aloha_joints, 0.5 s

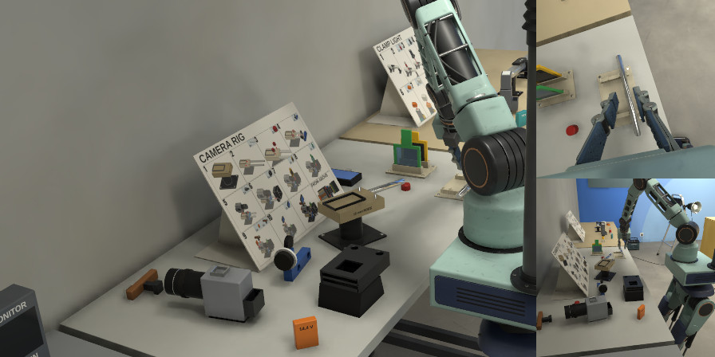R joints 35 41 -27 106 -10 10 -132, 296 -545 87, 0 -52 -85, -100 1 0, 33. Torso joints 415. Base. Camera -401 1293 870, 55 -75 -38, -83 -55 -10
[0.611, 0.723, -0.471, 1.858, -0.168, 0.173, -2.304, 0.24, 0.415, 0.000, 0.000, 0.000]

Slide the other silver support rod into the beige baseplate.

[0.657, 0.786, -0.442, 1.813, -0.173, 0.142, -2.308, 0.24, 0.415, 0.000, 0.000, 0.000]
